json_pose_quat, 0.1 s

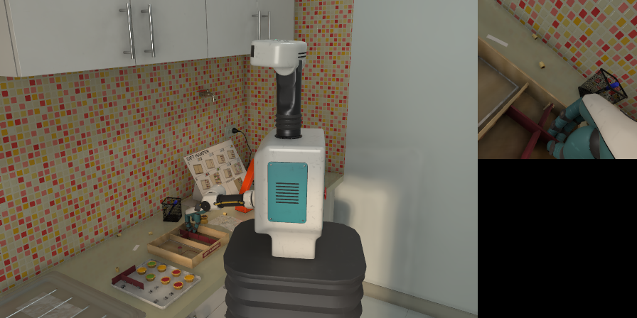R 439 -591 28, 8 -3 -100, 93 -36 9, 0, tips 15 40 124, 23 54 125, 6 52 126, -10 43 56, -22 42 51. Base. Camera -67 1010 860, 17 -94 -29, -98 -17 -2
{"arm": {"position": [0.439, -0.591, 0.028], "rotation": [0.038, 0.823, 0.566, 0.025], "gripper": 0.000, "thumb": [0.015, 0.040, 0.124], "index": [0.023, 0.054, 0.125], "middle": [0.006, 0.052, 0.126], "ring": [-0.010, 0.043, 0.056], "little": [-0.022, 0.042, 0.051]}, "base": [0.000, 0.000, 0.000]}

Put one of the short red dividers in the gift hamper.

{"arm": {"position": [0.439, -0.592, 0.027], "thumb": [0.015, 0.041, 0.123], "index": [0.023, 0.053, 0.125], "middle": [0.006, 0.051, 0.125], "little": [-0.021, 0.042, 0.051]}}
